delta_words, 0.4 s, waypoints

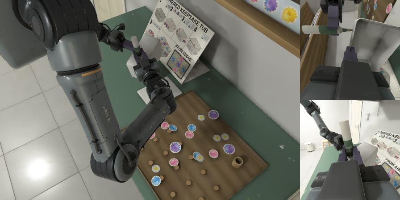R -55 660 725, -36 -5 93, 92 -18 35, 21. L -70 702 803, 88 5 -48, 9 96 27, 2. Base. Camera 923, -1 81 59, 100 1 0

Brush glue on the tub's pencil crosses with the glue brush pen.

R right 24 up 24 near 26 tipnear 4 cw 6 tipright 16 close 21 L right 0 tipaway 0 close 1 B500500500
